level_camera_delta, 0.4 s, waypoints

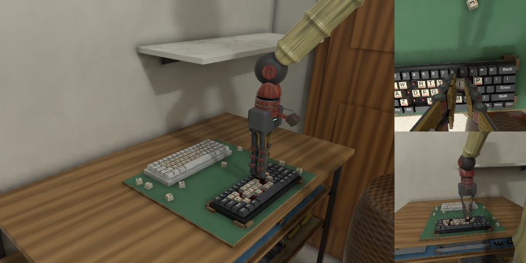R 187 440 840, 0 100 0, 68 0 73, 14. Camera 512, 1 37 93, 100 -2 0

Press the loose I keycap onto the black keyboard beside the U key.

R499503498499499500497
